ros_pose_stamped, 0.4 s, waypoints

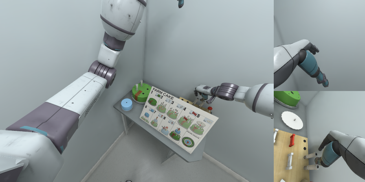R 686 -442 111, 21 -28 -94, 89 44 7, 18, tips 21 31 153, 23 85 155, 9 54 93. L 731 -119 720, 38 -55 -74, -79 22 -57, 119, tips 22 14 152, 30 -130 154, 6 -130 154. Base. Camera 121 11 689, 70 9 -71, 13 -99 0
right_pose: {position: {x: 0.6857, y: -0.4421, z: 0.1113}, orientation: {x: 0.524, y: 0.833, z: -0.063, w: 0.165}}
right_gripper: {position: 0.0180}
right_thumb: {thumb_x: 0.0214, thumb_y: 0.0311, thumb_z: 0.1530}
right_index: {index_x: 0.0227, index_y: 0.0848, index_z: 0.1551}
right_middle: {middle_x: 0.0086, middle_y: 0.0542, middle_z: 0.0930}
left_pose: {position: {x: 0.7313, y: -0.1194, z: 0.7201}, orientation: {x: -0.509, y: 0.782, z: -0.359, w: 0.008}}
left_gripper: {position: 0.1190}
left_thumb: {thumb_x: 0.0215, thumb_y: 0.0136, thumb_z: 0.1519}
left_index: {index_x: 0.0299, index_y: -0.1296, index_z: 0.1536}
left_middle: {middle_x: 0.0058, middle_y: -0.1301, middle_z: 0.1545}
base: {forward: 0.0000, left: 0.0000, turn_left: 0.000}

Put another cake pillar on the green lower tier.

right_pose: {position: {x: 0.6874, y: -0.4422, z: 0.0670}, orientation: {x: 0.523, y: 0.833, z: -0.063, w: 0.165}}
right_gripper: {position: 0.0090}
right_thumb: {thumb_x: 0.0214, thumb_y: 0.0377, thumb_z: 0.1530}
right_index: {index_x: 0.0237, index_y: 0.0770, index_z: 0.1551}
right_middle: {middle_x: 0.0086, middle_y: 0.0545, middle_z: 0.0926}
left_pose: {position: {x: 0.7325, y: -0.1197, z: 0.7193}, orientation: {x: -0.510, y: 0.782, z: -0.359, w: 0.008}}
left_thumb: {thumb_x: 0.0213, thumb_y: 0.0135, thumb_z: 0.1519}
left_index: {index_x: 0.0299, index_y: -0.1295, index_z: 0.1536}
base: {forward: 0.0001, left: 0.0000, turn_left: 0.000}
